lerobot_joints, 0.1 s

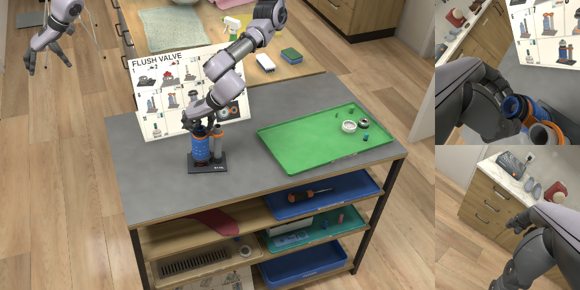R joints 44 -7 53 154 67 -143, 705 -141 1159, 0 0 -100, 87 -50 0, 96, tips 15 -12 123, 26 105 124, 5 106 125, -16 106 122, -40 102 103. L joints 15 18 72 52 -77 -77, 486 318 1016, 1 2 -100, -39 92 1, 36, tips 15 -23 124, 23 -75 125, 5 -73 125, -12 -42 56, -28 -39 51. Torso joints 772. Base. Camera 1226 1050 1916, -55 -48 -68, -66 75 0
{"right_j1.pos": 43.7, "right_j2.pos": -6.6, "right_j3.pos": 53.2, "right_j4.pos": 153.7, "right_j5.pos": 66.6, "right_j6.pos": -142.9, "right_grip.pos": 100, "right_thumb_x.pos": 15.0, "right_thumb_y.pos": -12.1, "right_thumb_z.pos": 123.1, "right_index_x.pos": 25.9, "right_index_y.pos": 105.4, "right_index_z.pos": 124.4, "right_middle_x.pos": 5.0, "right_middle_y.pos": 106.3, "right_middle_z.pos": 125.3, "right_ring_x.pos": -16.1, "right_ring_y.pos": 106.2, "right_ring_z.pos": 121.7, "right_little_x.pos": -39.7, "right_little_y.pos": 102.0, "right_little_z.pos": 103.2, "left_j1.pos": 15.4, "left_j2.pos": 17.7, "left_j3.pos": 72.0, "left_j4.pos": 52.1, "left_j5.pos": -77.3, "left_j6.pos": -77.1, "left_grip.pos": 37, "left_thumb_x.pos": 14.8, "left_thumb_y.pos": -23.4, "left_thumb_z.pos": 123.8, "left_index_x.pos": 23.0, "left_index_y.pos": -75.2, "left_index_z.pos": 125.3, "left_middle_x.pos": 5.0, "left_middle_y.pos": -73.1, "left_middle_z.pos": 124.7, "left_ring_x.pos": -11.7, "left_ring_y.pos": -42.1, "left_ring_z.pos": 55.8, "left_little_x.pos": -27.6, "left_little_y.pos": -39.4, "left_little_z.pos": 51.0, "t1.pos": 772.1, "forward.pos": 0.0, "left.pos": 0.0, "turn_left.pos": 0.0}

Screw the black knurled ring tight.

{"right_j1.pos": 43.6, "right_j2.pos": -6.6, "right_j3.pos": 53.4, "right_j4.pos": 153.8, "right_j5.pos": 66.8, "right_j6.pos": -143.1, "right_grip.pos": 100, "right_thumb_x.pos": 15.0, "right_thumb_y.pos": -12.0, "right_thumb_z.pos": 123.1, "right_index_x.pos": 25.9, "right_index_y.pos": 105.4, "right_index_z.pos": 124.4, "right_middle_x.pos": 5.0, "right_middle_y.pos": 106.3, "right_middle_z.pos": 125.3, "right_ring_x.pos": -16.1, "right_ring_y.pos": 106.2, "right_ring_z.pos": 121.8, "right_little_x.pos": -39.7, "right_little_y.pos": 102.0, "right_little_z.pos": 103.2, "left_j1.pos": 27.9, "left_j2.pos": 15.3, "left_j3.pos": 53.3, "left_j4.pos": 48.9, "left_j5.pos": -91.6, "left_j6.pos": -105.2, "left_grip.pos": 22, "left_thumb_x.pos": 16.3, "left_thumb_y.pos": -36.8, "left_thumb_z.pos": 120.8, "left_index_x.pos": 22.0, "left_index_y.pos": -66.2, "left_index_z.pos": 123.8, "left_middle_x.pos": 5.0, "left_middle_y.pos": -66.0, "left_middle_z.pos": 123.1, "left_ring_x.pos": -11.7, "left_ring_y.pos": -43.1, "left_ring_z.pos": 55.8, "left_little_x.pos": -27.6, "left_little_y.pos": -40.3, "left_little_z.pos": 51.0, "t1.pos": 771.8, "forward.pos": -0.2, "left.pos": 0.0, "turn_left.pos": 0.0}
